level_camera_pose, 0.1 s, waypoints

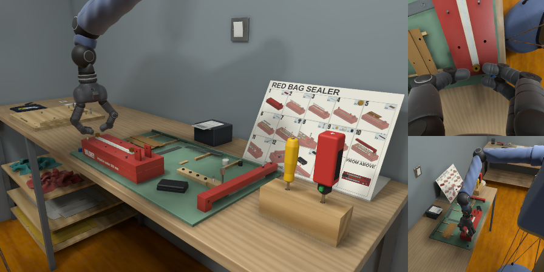R -384 315 1045, 5 100 2, -87 5 -49, 22, tips 0 -23 159, 15 21 160, -15 21 160. Camera 406, 0 30 95, 100 0 0
R404579511505600502413505451022t500500500i500500500m500500500

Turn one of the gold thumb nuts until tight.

R404576511505600502414505450022t500501499i500499500
